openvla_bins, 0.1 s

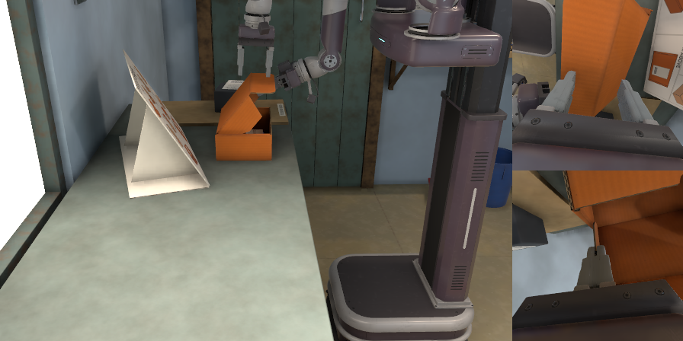R 11 -241 1557, -91 38 19, -3 41 -91, 2. L -5 -275 1437, -6 91 41, -100 -5 -4, 66. Base. Camera 574, -1 -91 -42

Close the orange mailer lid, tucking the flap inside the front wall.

128 128 128 128 128 128 0 128 130 129 128 128 128 178 128 128 128
